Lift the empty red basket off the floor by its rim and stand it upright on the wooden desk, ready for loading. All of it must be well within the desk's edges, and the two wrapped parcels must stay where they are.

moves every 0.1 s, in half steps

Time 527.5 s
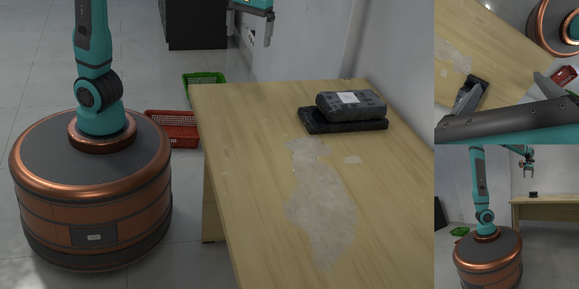C534 R527628572500600500418500557110

R498498499500500500478
R493502512
R487510533500502500500
R480518563500504500500
R474528585498506501500
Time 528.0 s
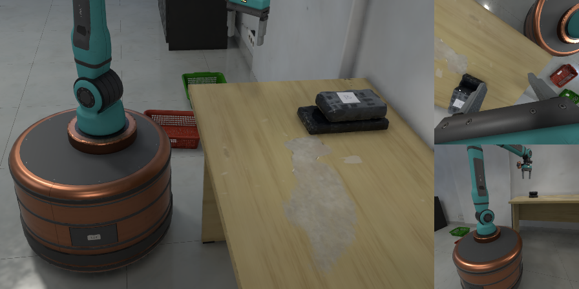C534 R526630577499600500419500558088

R468536608498506499500
R464542622498508499500
R461544631499508498500
R461546633500510500500
R460548636500510500500
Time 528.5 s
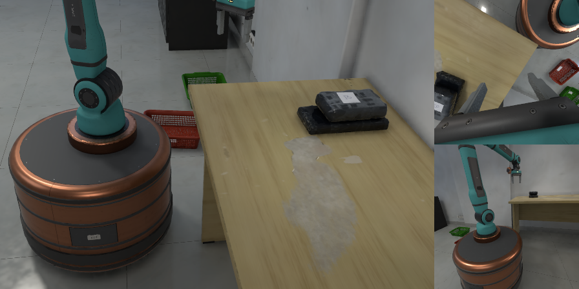C534 R518641607500600497423501564088

R460548636498512501500
R460548636498512501500
R462550635500512500500
R461552633500512500500
R461556631500514500500
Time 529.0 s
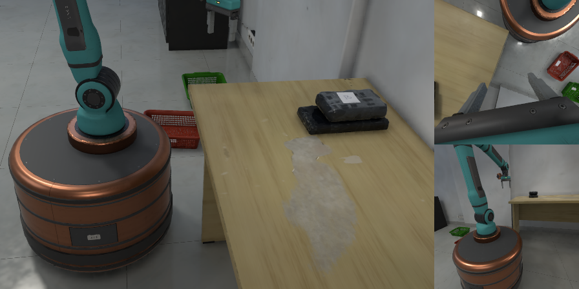C534 R509653638499600494430503571088

R463560631498514501500
R464564628498516501500
R464570626498516501500
R465574624500516500500
R464576622500514500500
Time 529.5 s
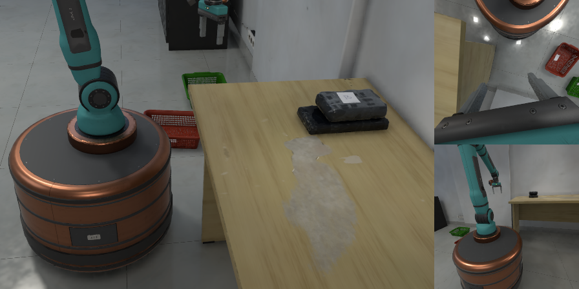C534 R501669667498600492439505579088

R466578621498516501500
R466580621498516501500
R466582621498516501500
R466582619498516501500
R466580619498516501500
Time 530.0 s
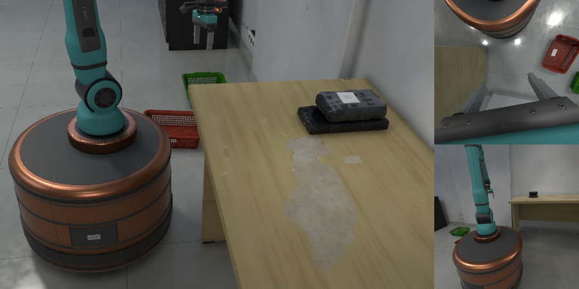C534 R494687695496599488449508586088

R466582619498518501500
R466580621500518500500
R466582621499518502500
R466582621499516502500
R468582621498516501500
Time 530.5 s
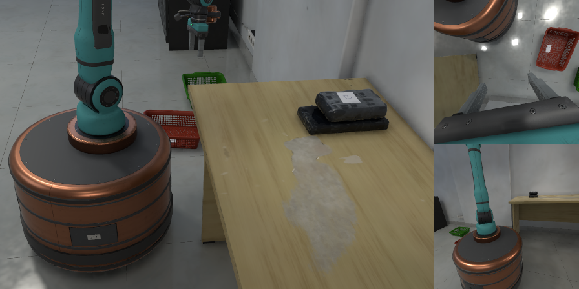C534 R486706722494599486461510591088

R466582619498516501500
R466582619498516501500
R467584619498516501500
R467586619498516501500
R467586619498516501500
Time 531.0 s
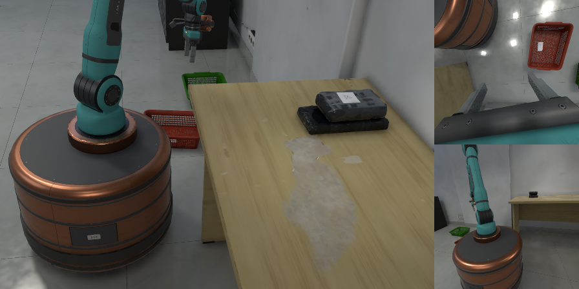C534 R479724746493598484471513595088

R467586619498516501500
R467586619498516501500
R467588619498516501500
R467588617499514502500
R469590616499514502500
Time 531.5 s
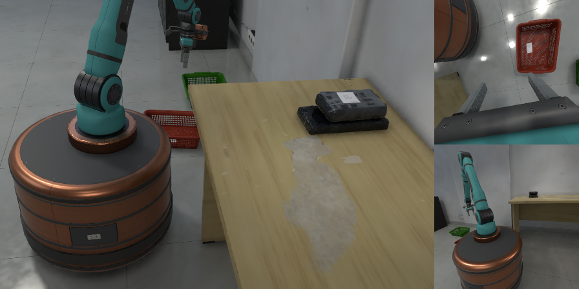C534 R471746776490598482484516597088

R468590614498512501500
R470592614498512501500
R470592614500512500500
R470594614500512500500
R471596611500512500500
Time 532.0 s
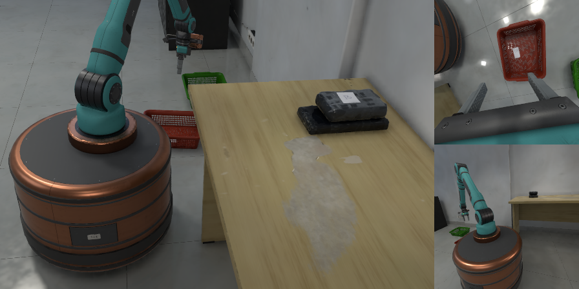C534 R464765799488597481492518598088

R471600609498510501500
R472602607501510502500
R473604602501508502500
R474606600500506500500
R475612596500504500500
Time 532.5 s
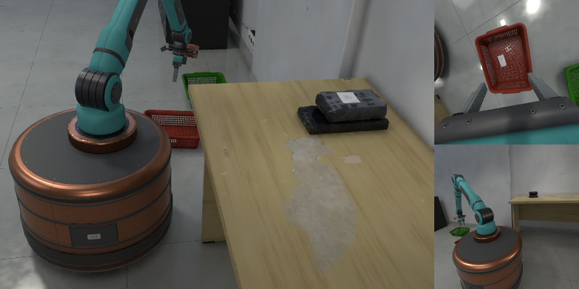C534 R457791825486597480499520598088

R478616591
R482616577
R485610561
R491594538
R496574522
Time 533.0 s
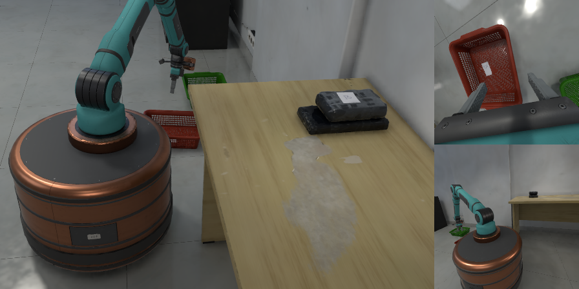C534 R453816840486597480500520598088

R499546511
R501522504
hold
hold
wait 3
R499494498
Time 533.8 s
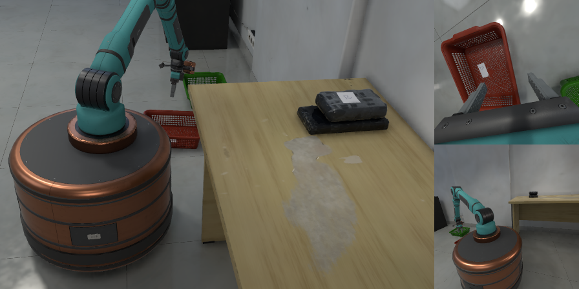C534 R453820841486597481500520598088

hold
hold
hold
R502500499
R503518495
R505544490
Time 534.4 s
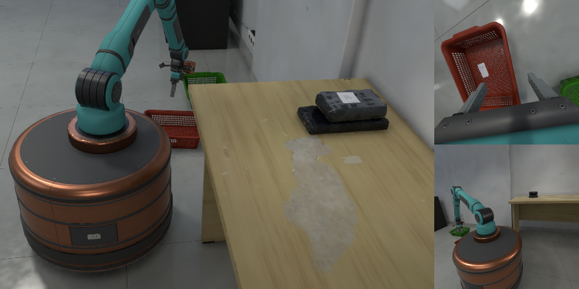C534 R453821840486597481500520598088

R507578488
R507598488
R505612488
R505612488
R503598491
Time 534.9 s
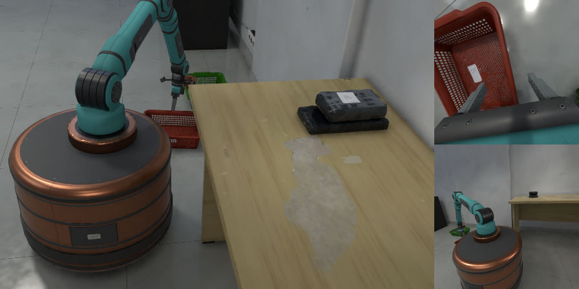C534 R454843838486597480500520598088

R502580493
R501554496
R501534498
R499516498
R500504500
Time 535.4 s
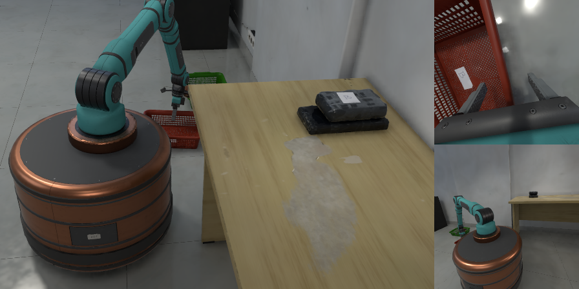C534 R455856837486597480500520598088

hold
hold
R500496500502500499460
R500496500502500499460
R500496500500500500460
R500496500500500500460
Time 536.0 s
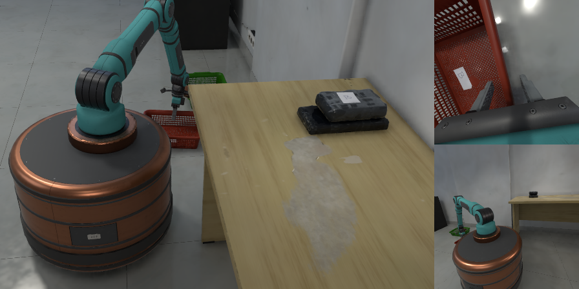C534 R455856837486597481500519598048

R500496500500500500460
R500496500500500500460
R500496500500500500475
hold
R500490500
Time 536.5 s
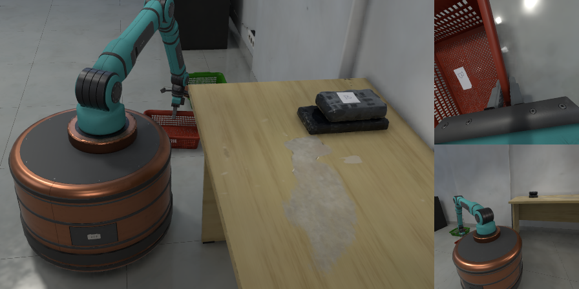C534 R455856837486597481500519598013

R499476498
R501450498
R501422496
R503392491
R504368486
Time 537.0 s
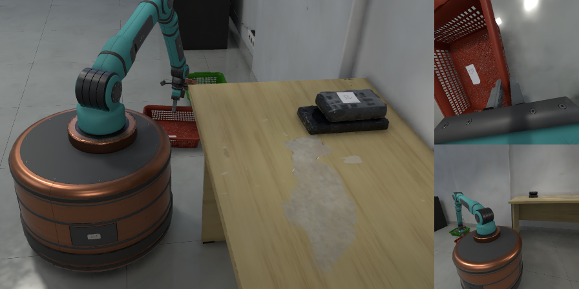C534 R455842836487597481500519598016

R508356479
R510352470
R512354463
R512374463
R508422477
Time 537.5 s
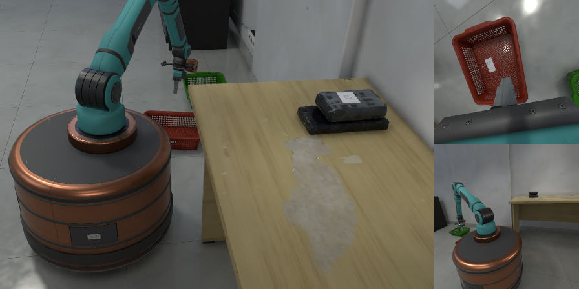C534 R457810829487597482500519598000

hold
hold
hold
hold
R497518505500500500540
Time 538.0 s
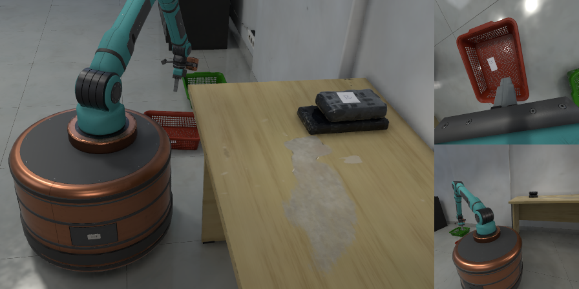C534 R457809828486597481500519598000

R495544512500500500540
R491580519500500500540
R491598526502500499540
R492612523502500499538
R494614521
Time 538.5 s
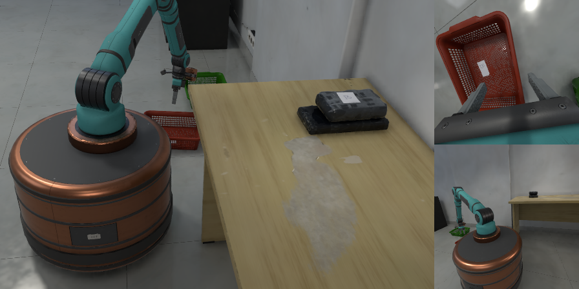C534 R456829833487597481500519598088

R495616512501502502500
R496614507
R498600501
R499580498502500499500
R499554498
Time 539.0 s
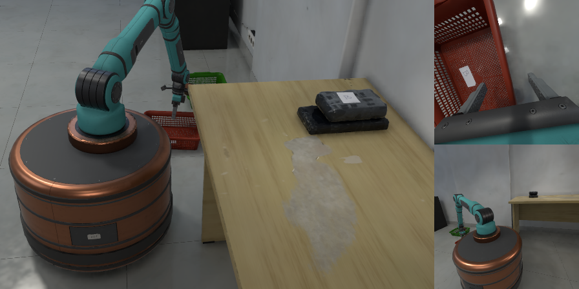C534 R455853834486597481500519598088

R499534498
R499516498
hold
hold
hold
R500496500500500500460
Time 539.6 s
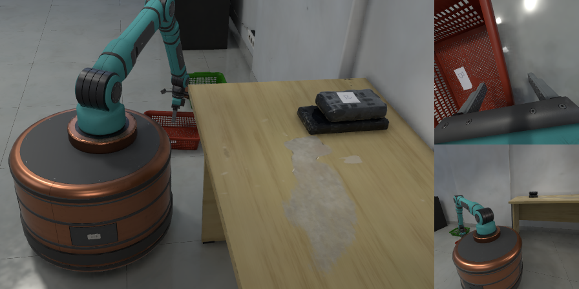C534 R455857834486597481500519598088

R500496500500500500460
R500496500500500500460
R500496500500500500460
R500496500500500500460
R500496500500500500474
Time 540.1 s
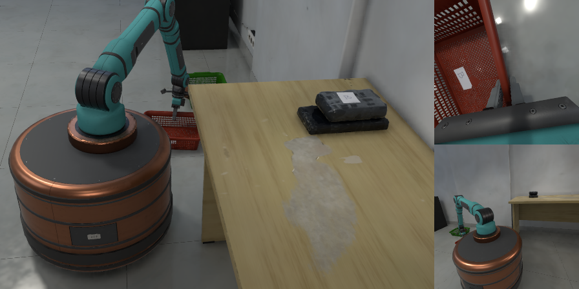C534 R455856834486597481500519598014

hold
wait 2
R500484500
R500468500
R501440498
R502416493
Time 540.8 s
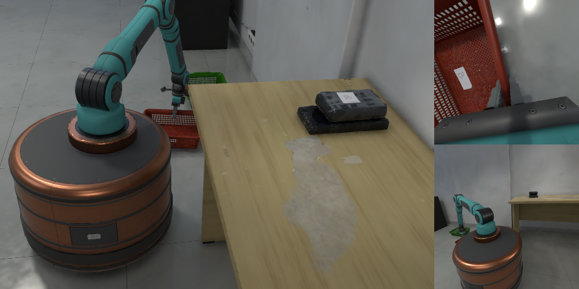C534 R455852834486597482500519598013

R505390488
R505374482
R508366477
R508366470
R510368465
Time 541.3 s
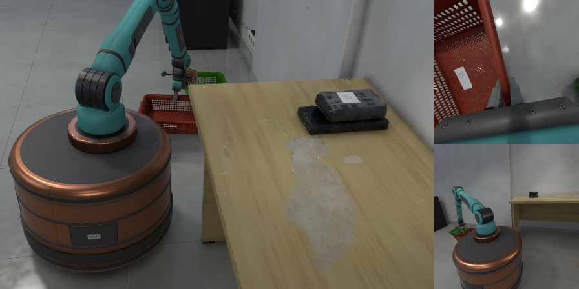C534 R457825830486597482500518598013

R512370459
R513372454
R516372449
R516374445
R517376440
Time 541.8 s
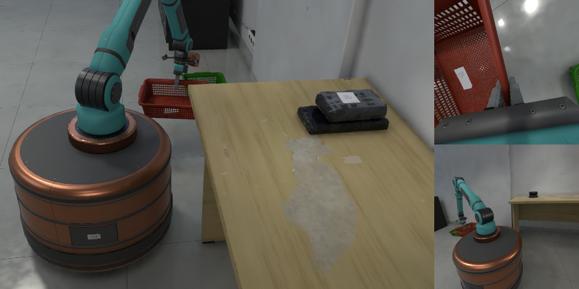C534 R460796819486597482501518598013

R519380438
R520382435
R521384431
R520386429
R519396433
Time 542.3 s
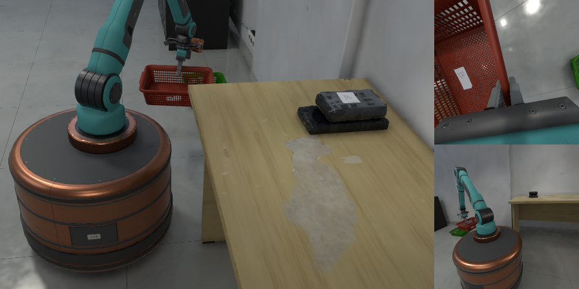C534 R464770804486597482500518598013

R519410438
R516428449
R511446461
R508466477
hold
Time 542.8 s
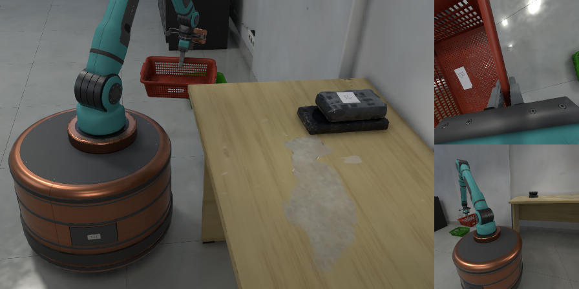C534 R467755794486597482500519598013

hold
hold
hold
R499474498
R501448496
R503414489
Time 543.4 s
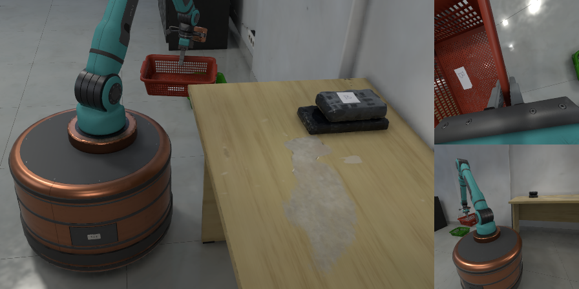C534 R467751793486597481500519598013

R506394479
R510376464
R515368447
R518368430
R523372418
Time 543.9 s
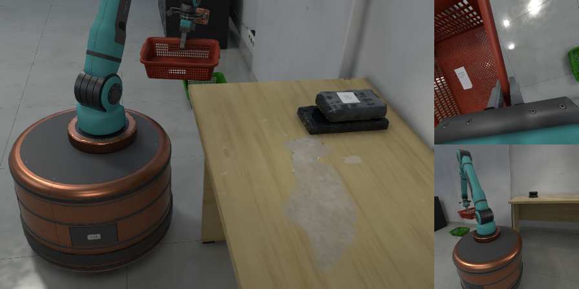C534 R470725784486597482500519598013

R526382406498496501500
R527390398498492499500
R529398391498486499500
R531404384498484499500
R534408381498480501500
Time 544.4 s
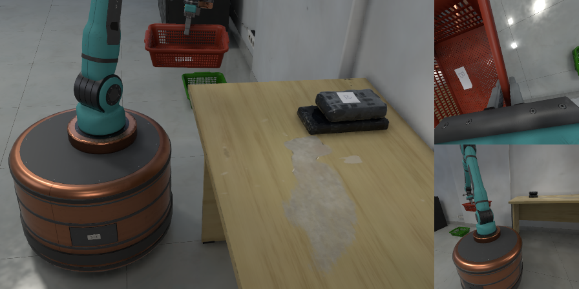C534 R476700761488597481493518598013

R535414376498480501500
R535418374498478501500
R535424370498478499500
R537428369498476499500
R539432367498474499500
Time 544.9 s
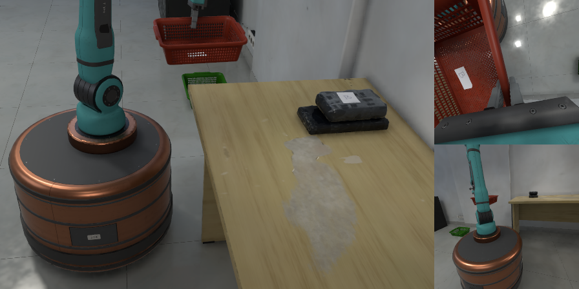C534 R484682733491597479476518595013

R538434365496474499500
R538436365496472499500
R537440363496472499500
R540442364498470499500
R539444362498470499500
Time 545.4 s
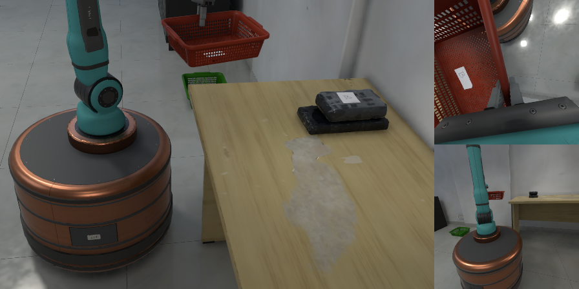C534 R493668702496597477455518588013

R539444362498470499500
R541446360498470499500
R541448360497470497500
R541452360497468497500
R541452360495468497500
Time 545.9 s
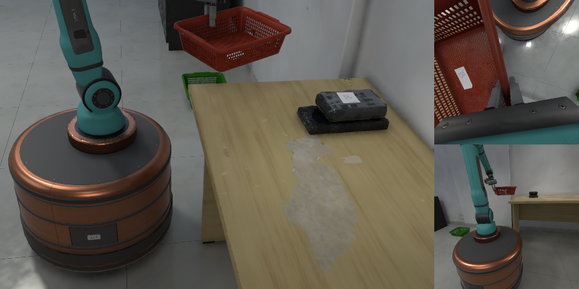C534 R502656671502597478435518574013

R543454359496468499500
R542456357496468499500
R542458357498468499500
R541458355497468497500
R541460355497468497500
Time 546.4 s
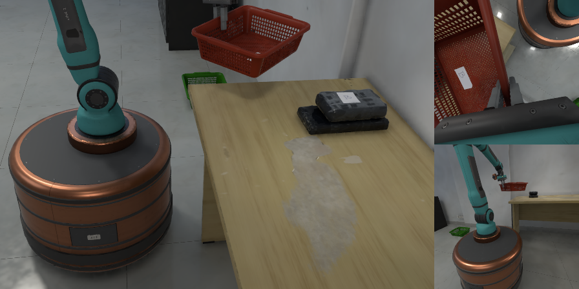C534 R511647639508598479418518555013

R541460355495468497500
R544462357496468499500
R543464355496470499500
R543468355498470499500
R543468353497470497500
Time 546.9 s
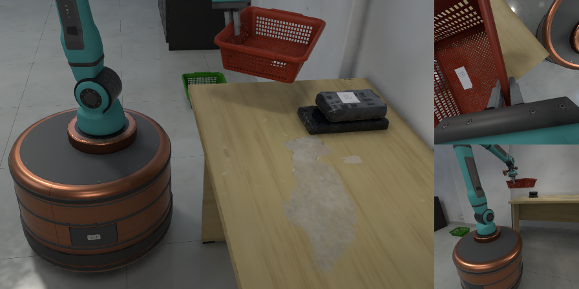C534 R520639607513597482407519532013

R543470353497472497500
R543472353498472499500
R543476353498474499500
R543480353498474499500
R543482353498476499500
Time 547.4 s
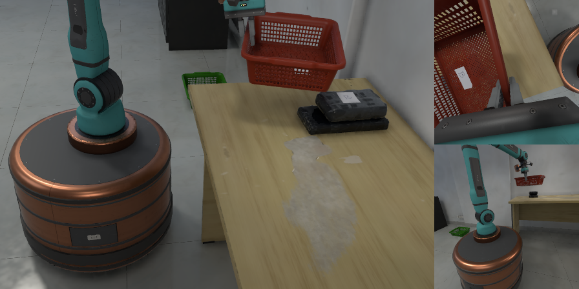C534 R530633574517597485402519510013

R543484353498476499500
R543488353498478499500
R542492351497480497500
R540496352497482497500
R541502354498482499500
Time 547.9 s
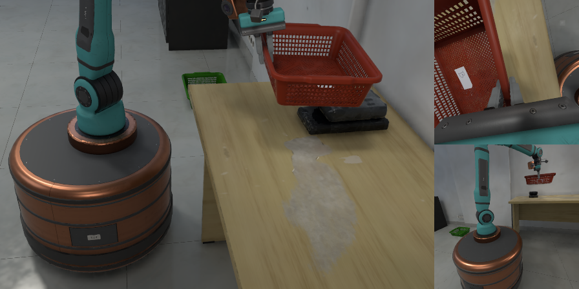C534 R540631541520597488402519492013

R541508355498484499500
R541516355499488498500
R539524356
R538534359499498498500
R537546363
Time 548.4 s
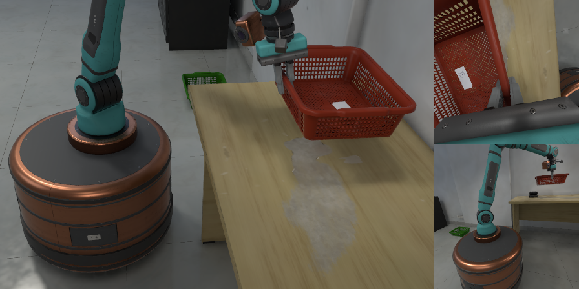C534 R549636508521597490403519484013

R535560370
R532576379
R529588391
R526592408
R520590429
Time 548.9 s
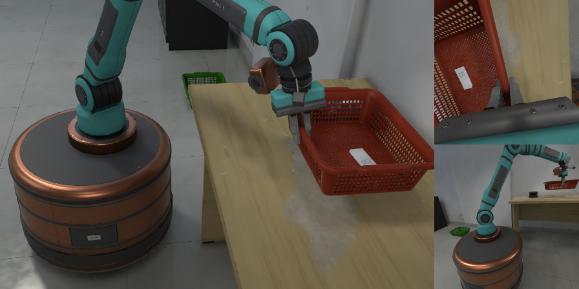C534 R557654481521597490403519484013

R514574450
R507556469
R504528486
R501510496
hold
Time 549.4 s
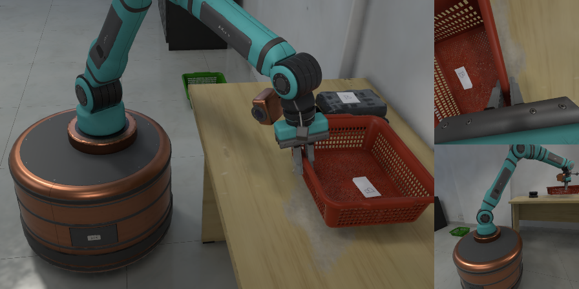C534 R559666473521597489403519484013

hold
hold
R499496502501500498500
hold
R497496503
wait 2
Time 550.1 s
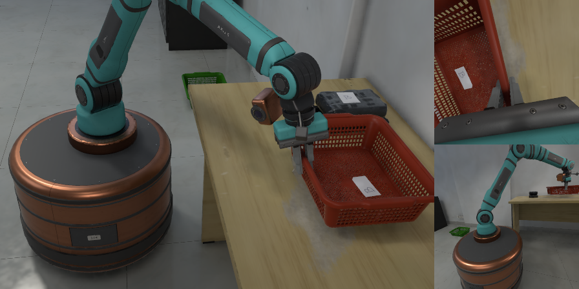C534 R559666473521597490403520484013

hold
R501514502
R501532502499500496500
R501546502
R498544501
R498534501
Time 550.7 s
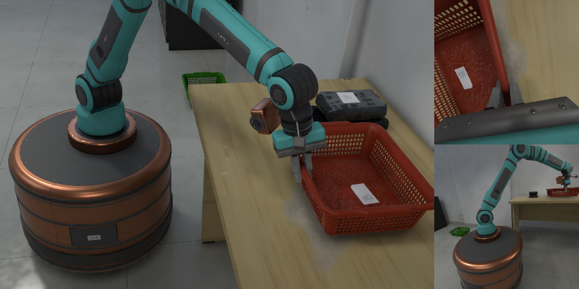C534 R559673474522597489403520484013

R498524501
R501512502
hold
hold
R498502501500500500540
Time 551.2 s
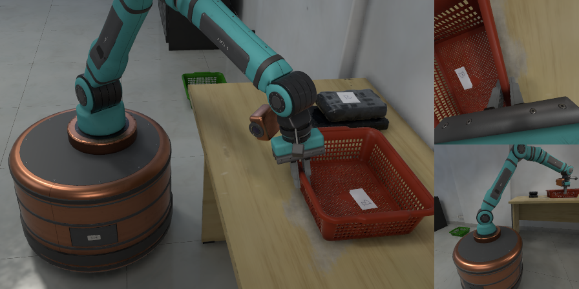C534 R559677474523597489404521484013

R498502501500500500540
R498500501500500500540
R499496502500500500521
hold
hold
R498486501
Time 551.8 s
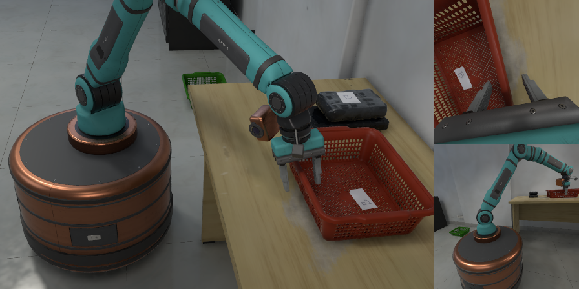C534 R559677474522597489403520484064

R494466500
R487434498
R478406496
R467386495
R454378493
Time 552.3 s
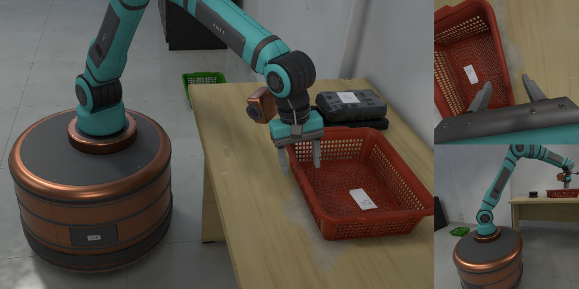C534 R555662473522597489403521484064

R445380492
R439388492
R441406491
R447426491
R463450495
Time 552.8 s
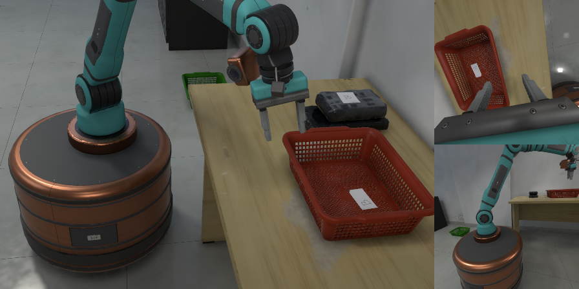C534 R543639471522597490404521484064

R480474498
hold
hold
R499498502
hold
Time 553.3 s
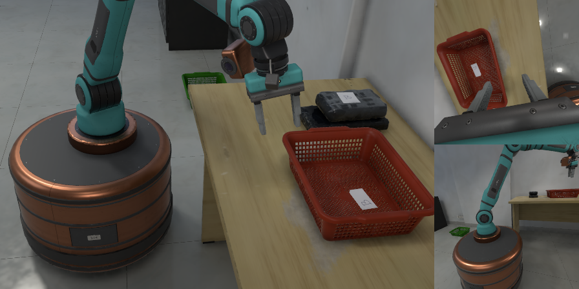C534 R540636470522597490403520484064

hold
hold
hold
hold
hold
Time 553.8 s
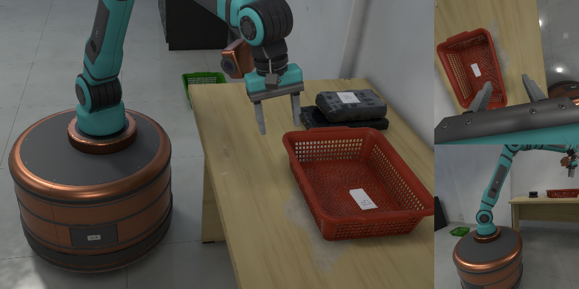C534 R540636470522597490403520484064

done
